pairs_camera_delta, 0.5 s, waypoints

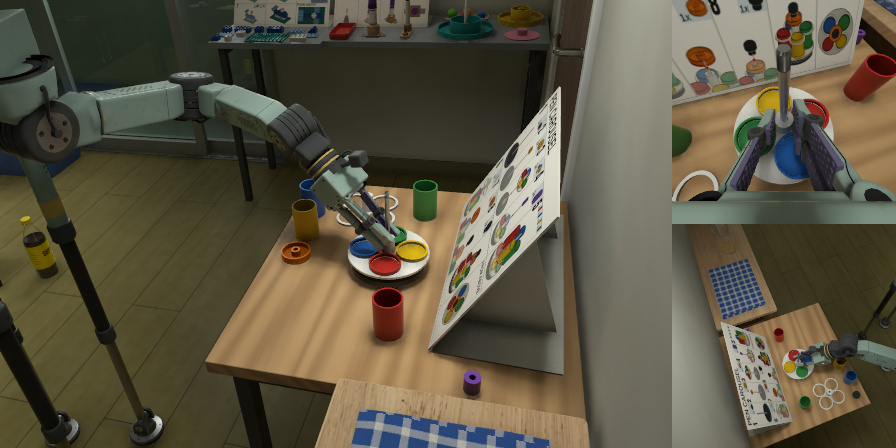R 86 17 1028, 66 75 -1, -56 50 -66, 22. Camera 662, -7 -83 -56

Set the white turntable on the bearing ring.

position x=+0 y=+1 z=+1 rotation rx=-0.2 ry=-0.2 rz=+0.3 grip=+16
